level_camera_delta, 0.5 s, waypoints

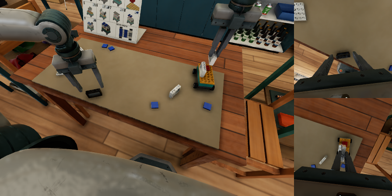R 281 338 442, 0 100 0, 98 0 -20, 14. L -250 442 349, 0 100 0, 97 0 25, 81. Base. Camera 514, 0 84 55, 100 0 0

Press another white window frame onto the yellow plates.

R529553487500495500486 L500500500 B500500500
